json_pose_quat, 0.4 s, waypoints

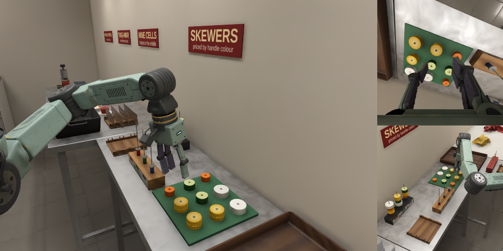R 654 -43 134, 17 -4 -98, -26 96 -9, 54. Camera 359 -573 489, 50 79 -35, 84 -54 0
{"arm": {"position": [0.654, -0.043, 0.134], "rotation": [0.081, -0.136, 0.987, -0.034], "gripper": 0.054}}

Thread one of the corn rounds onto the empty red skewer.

{"arm": {"position": [0.654, -0.065, 0.069], "rotation": [0.086, -0.015, 0.996, 0.002]}}
